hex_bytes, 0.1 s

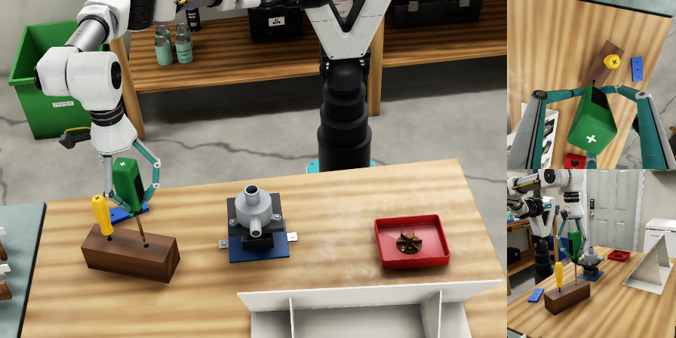R -322 984 979, 1 100 -4, 28 4 96, 38, tips 0 -21 198, 23 14 198, -25 15 198. Camera 1198, -6 68 73, 100 8 0

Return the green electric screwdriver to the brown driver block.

800800800800800800DE2800800800800800800800800800
